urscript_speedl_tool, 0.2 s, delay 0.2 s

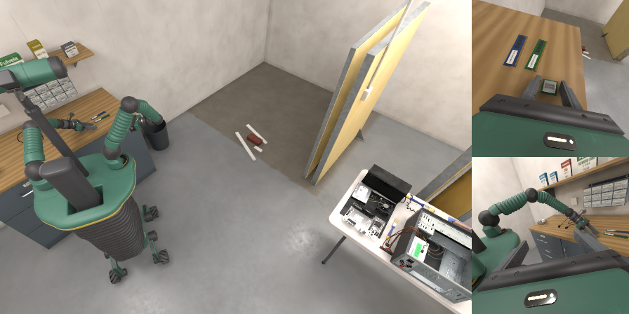R -776 1161 1221, -98 14 -11, -10 2 99, 110. L -1156 1408 1474, 51 64 57, 74 0 -67, 47. Base. Camera 1545, 0 77 63, 100 -1 0

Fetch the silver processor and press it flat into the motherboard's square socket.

speedl(in_tool([0.000, 0.000, 0.000, 0.00, 0.00, 0.00]), a=5) # right
rq_move(0) # right
speedl(in_tool([0.002, 0.000, 0.000, -0.01, 0.00, -0.01]), a=5) # left
rq_move(146) # left
set_base([0.000, 0.000, 0.00])
